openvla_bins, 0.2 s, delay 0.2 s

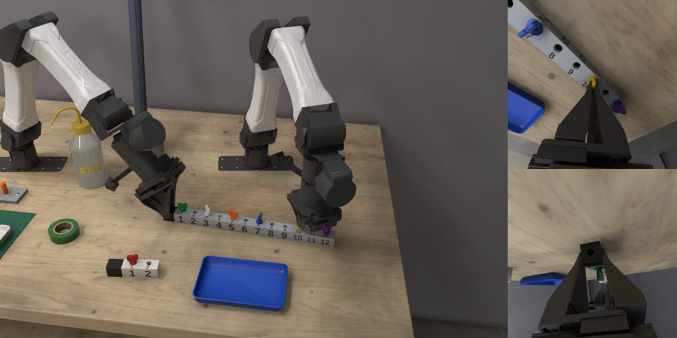R -194 94 1077, 59 73 34, 22 -55 81, 25. L 98 112 1014, -2 83 56, 92 -21 34, 2. Camera 710, 1 -82 -57

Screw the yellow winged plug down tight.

128 128 128 128 128 128 49 127 128 128 126 202 178 0
